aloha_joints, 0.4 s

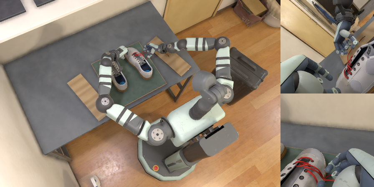R joints 101 42 64 101 21 13 -8, 584 -66 858, 3 72 -69, 98 -16 -12, 11, tips 14 21 91, 15 53 92, 6 37 62, -8 33 56. L joints 99 34 80 73 35 -32 -102, 608 71 920, 7 -28 -96, -33 90 -29, 9, tips 12 -24 105, 13 -55 106, 5 -36 62, -8 -34 55. Torso joints 639. Base. Camera -35 455 2260, 26 -23 -94, -52 -85 6
[1.734, 0.596, 1.403, 1.269, 0.618, -0.551, -1.774, 0.12, 0.012, -0.024, 0.105, 0.013, -0.055, 0.106, 0.005, -0.036, 0.062, -0.008, -0.034, 0.055, 1.762, 0.726, 1.118, 1.761, 0.373, 0.221, -0.137, 0.14, 0.014, 0.021, 0.091, 0.015, 0.053, 0.092, 0.006, 0.037, 0.062, -0.008, 0.033, 0.056, 0.639, 0.000, 0.000, 0.000]

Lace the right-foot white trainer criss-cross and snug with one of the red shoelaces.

[1.734, 0.596, 1.402, 1.268, 0.618, -0.552, -1.774, 0.11, 0.012, -0.024, 0.104, 0.013, -0.055, 0.106, 0.005, -0.036, 0.062, -0.008, -0.034, 0.055, 1.748, 0.712, 1.116, 1.753, 0.359, 0.230, -0.138, 0.12, 0.015, 0.023, 0.090, 0.015, 0.053, 0.091, 0.005, 0.037, 0.062, -0.008, 0.034, 0.056, 0.639, 0.000, 0.000, 0.000]
